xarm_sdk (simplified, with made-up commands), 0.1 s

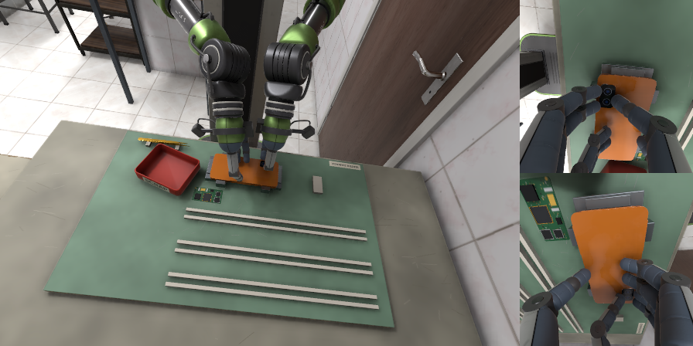R 440 53 893, 7 23 -97, -100 2 -6, 38, tips 0 -29 146, 12 25 144, -12 27 147. L 410 119 890, -1 0 -100, 100 -2 -1, 12, tips 0 15 145, 12 -14 147, -12 -14 147. Base. Camera 797 59 1388, -57 7 -82, -6 99 13
right.set_servo_cartesian([439.9, 53.1, 892.7, -176.3, 13.6, -90.4])
right.set_gripper_position(258)
right.move_thumb(0.0, -28.9, 145.6)
right.move_index(11.5, 25.4, 144.5)
right.move_middle(-11.5, 27.5, 146.8)
left.set_servo_cartesian([409.7, 119.4, 890.5, -179.2, 0.0, 88.6])
left.set_gripper_position(84)
left.move_thumb(0.0, 15.1, 145.3)
left.move_index(11.5, -14.4, 146.5)
left.move_middle(-11.5, -14.5, 146.5)
base.move(0.0, 0.0, 0.0)

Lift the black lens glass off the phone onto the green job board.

right.set_servo_cartesian([439.5, 52.3, 886.1, -176.0, 13.7, -90.4])
right.set_gripper_position(282)
right.move_thumb(0.0, -29.2, 145.6)
right.move_index(11.5, 31.4, 148.5)
right.move_middle(-11.5, 28.4, 146.7)
left.set_servo_cartesian([409.1, 119.7, 889.2, -179.0, 0.0, 88.6])
left.set_gripper_position(52)
left.move_thumb(0.0, 11.1, 145.3)
left.move_index(11.5, -9.4, 146.5)
left.move_middle(-11.5, -9.5, 146.5)
base.move(0.2, -0.2, 0.0)
